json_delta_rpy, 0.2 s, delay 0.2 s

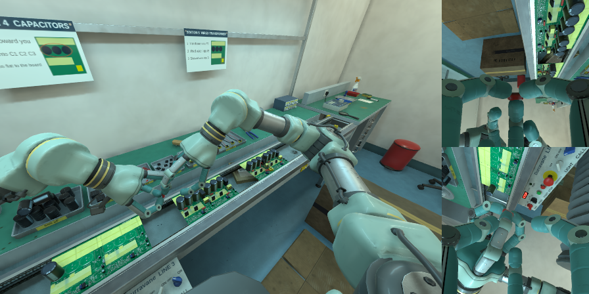R 429 -35 374, 0 65 -76, -100 0 0, 44, tips 0 -31 147, 26 15 147, -26 15 147. L 444 -3 328, -1 -66 -75, 87 37 -33, 11, tips 0 13 132, 12 -7 132, -12 -6 132. Base. Head -27 34. Camera 110 8 693, 73 -40 -55, -46 -89 3

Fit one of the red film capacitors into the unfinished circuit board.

{"right": {"position": {"x": 2.3, "y": 3.1, "z": -0.8}, "rotation": {"roll": -0.1, "pitch": 0.1, "yaw": 0.0}}, "left": {"position": {"x": 2.2, "y": 2.9, "z": -0.9}, "rotation": {"roll": -0.1, "pitch": 0.1, "yaw": 0.0}, "grip": 0.00}, "base": {"forward": -1.9, "left": 16.9, "turn_left": 3.9}}
